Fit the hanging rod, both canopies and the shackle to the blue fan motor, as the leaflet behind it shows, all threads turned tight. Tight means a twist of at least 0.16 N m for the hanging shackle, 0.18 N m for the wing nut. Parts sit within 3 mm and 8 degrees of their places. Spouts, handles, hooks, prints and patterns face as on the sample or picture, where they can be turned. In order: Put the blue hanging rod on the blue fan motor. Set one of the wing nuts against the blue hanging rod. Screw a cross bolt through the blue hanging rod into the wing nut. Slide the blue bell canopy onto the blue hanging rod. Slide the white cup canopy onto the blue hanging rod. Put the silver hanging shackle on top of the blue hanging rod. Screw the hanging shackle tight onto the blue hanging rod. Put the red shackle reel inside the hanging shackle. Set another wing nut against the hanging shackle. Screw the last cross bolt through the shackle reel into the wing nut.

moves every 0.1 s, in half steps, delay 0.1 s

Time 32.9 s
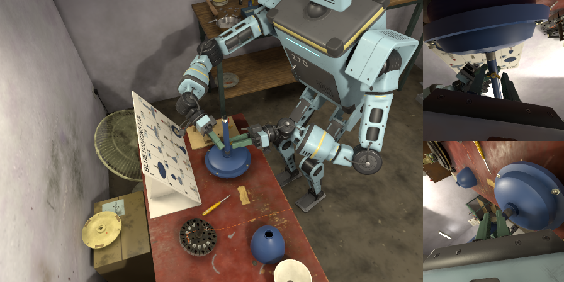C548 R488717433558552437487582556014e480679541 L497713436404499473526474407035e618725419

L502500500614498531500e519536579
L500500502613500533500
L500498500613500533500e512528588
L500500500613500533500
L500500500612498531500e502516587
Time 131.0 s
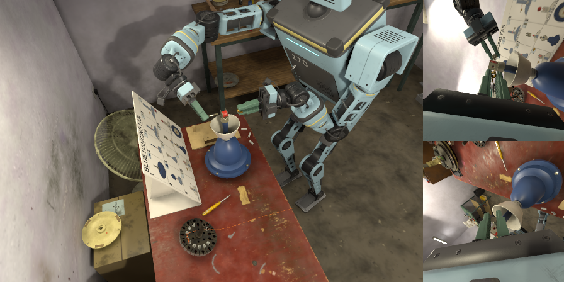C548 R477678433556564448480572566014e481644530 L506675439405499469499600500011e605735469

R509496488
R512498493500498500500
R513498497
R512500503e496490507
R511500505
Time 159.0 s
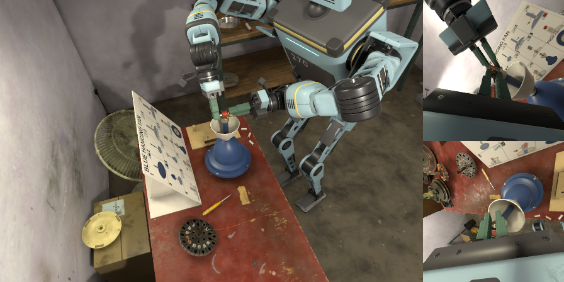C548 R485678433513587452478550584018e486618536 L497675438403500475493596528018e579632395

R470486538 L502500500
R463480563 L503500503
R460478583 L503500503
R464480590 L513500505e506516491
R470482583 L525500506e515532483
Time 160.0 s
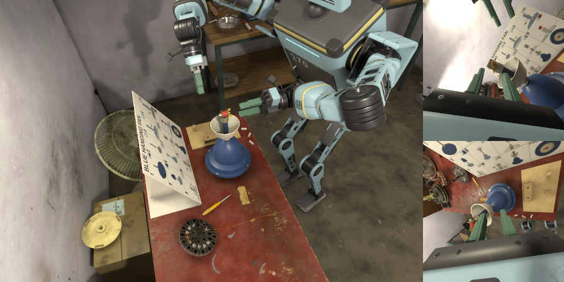C548 R472671461513587452478550584031e481616563 L507675441403500475493596528040e582636391

L506500501
hold
hold
hold
hold
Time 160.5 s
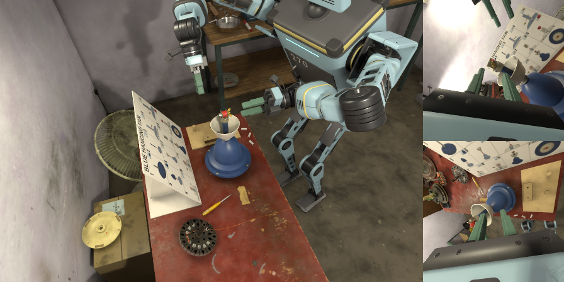C548 R472671460513587452478550584031e481616562 L509675441403500475493596528040e582637391

hold
hold
hold
hold
hold
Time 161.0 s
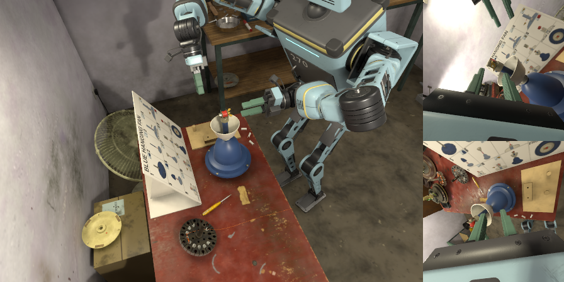C548 R472671460513587452478550584031e481616562 L509675441403500475493596528040e582637391

done
